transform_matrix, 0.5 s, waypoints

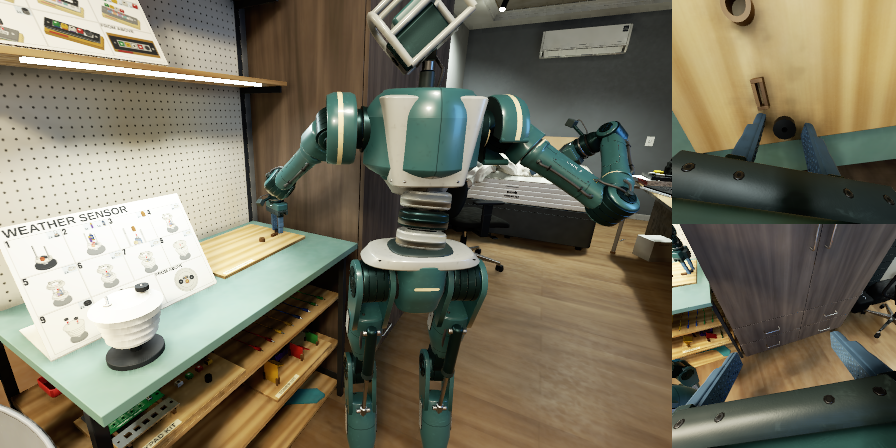R 265 -489 342, 70 48 -53, 66 -72 22, 110. L 534 444 27, 0 0 -100, 83 56 0, 45. Base. Camera -868 270 504, 95 -5 -31, -5 -100 1
right matrix: 0.275 0.661 0.698 0.265 0.502 -0.718 0.483 -0.489 0.820 0.217 -0.529 0.342; gripper: 0.110
left matrix: -0.555 0.832 0.000 0.534 0.832 0.555 -0.002 0.444 -0.001 -0.001 -1.000 0.027; gripper: 0.045
base: 0.000 0.000 0.000

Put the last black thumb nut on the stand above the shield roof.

left matrix: -0.556 0.831 -0.009 0.534 0.831 0.556 0.000 0.444 0.005 -0.007 -1.000 0.027; gripper: 0.005
